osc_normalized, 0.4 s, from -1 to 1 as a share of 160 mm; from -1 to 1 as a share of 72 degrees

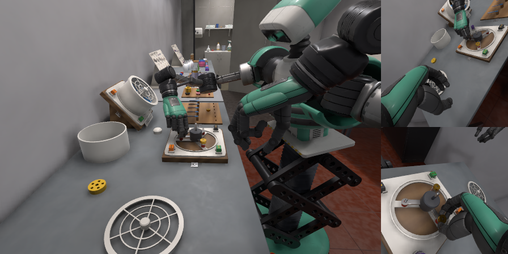R 497 16 906, 0 0 -100, -28 96 0, 13, tips 15 34 123, 24 63 125, 6 62 124, -10 40 63, -21 39 57. L 366 357 1048, 0 -1 -100, -82 58 0, 24, tips 15 -27 124, 24 -67 125, 6 -66 125, -10 -41 66, -21 -39 60. Camera 523 656 1237, -9 -90 -43, -99 11 -1

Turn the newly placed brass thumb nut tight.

[-0.001, 0.005, -0.004, 0.000, 0.007, -0.677, 1.00, 0.000, 0.022, -0.011, -0.003, -0.012, -0.007, -0.005, -0.016, -0.009, 0.001, -0.001, -0.025, 0.001, 0.005, -0.016, -0.001, 0.001, 0.000, 0.000, 0.000, 0.000, 0.49, 0.000, 0.000, 0.000, 0.000, 0.000, 0.000, 0.000, 0.000, 0.000, 0.000, 0.000, 0.000, 0.000, 0.000, 0.000]
